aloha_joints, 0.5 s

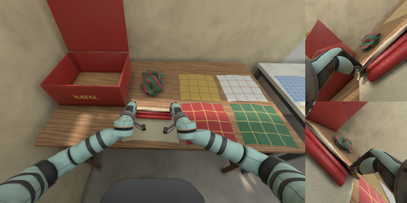R joints 30 35 -54 108 -2 -73 94, 505 -106 841, 48 4 -88, 87 7 48, 0, tips 12 35 105, 19 42 105, 5 42 106. L joints 28 28 -49 105 -3 -75 90, 516 99 840, 48 -1 -88, -88 2 -48, 0, tips 13 -33 105, 18 -41 105, 4 -37 104. Torso joints 274. Base. Head 0 46. Camera 121 0 1396, 63 0 -78, 0 -100 0
[0.486, 0.497, -0.861, 1.832, -0.053, -1.307, 1.578, 0.00, 0.013, -0.033, 0.105, 0.018, -0.041, 0.105, 0.004, -0.037, 0.104, 0.515, 0.607, -0.937, 1.890, -0.029, -1.267, 1.641, 0.00, 0.012, 0.035, 0.105, 0.019, 0.042, 0.105, 0.005, 0.042, 0.106, 0.274, 0.000, 0.000, 0.000, -0.001, 0.798]

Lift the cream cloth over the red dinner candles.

[0.476, 0.498, -0.844, 1.863, 0.020, -1.348, 1.545, 0.00, 0.016, -0.061, 0.091, 0.015, -0.023, 0.096, 0.004, -0.029, 0.100, 0.512, 0.608, -0.926, 1.916, 0.048, -1.308, 1.608, 0.00, 0.016, 0.065, 0.090, 0.015, 0.023, 0.096, 0.004, 0.032, 0.100, 0.274, 0.000, 0.000, 0.000, 0.000, 0.798]
